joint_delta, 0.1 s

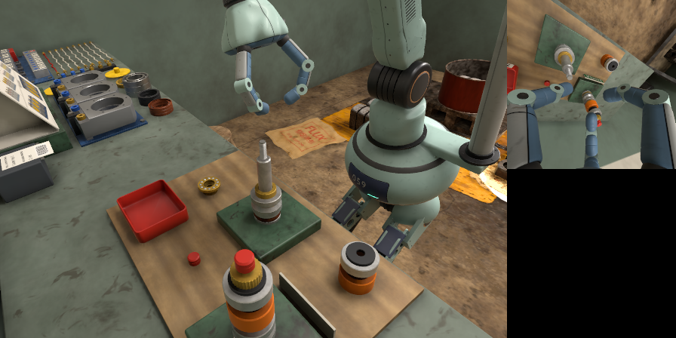R joints -2 6 76 22 85 -88, 459 109 1137, 2 38 -93, 2 93 38, 47, tips 0 -39 142, 23 13 133, -25 14 133. Torso joints 156. Base. Camera 734 474 1365, -43 -68 -60, -81 58 -7

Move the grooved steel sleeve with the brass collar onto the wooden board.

R562512519544499429486t500512490i495497499m506497499 B500500500
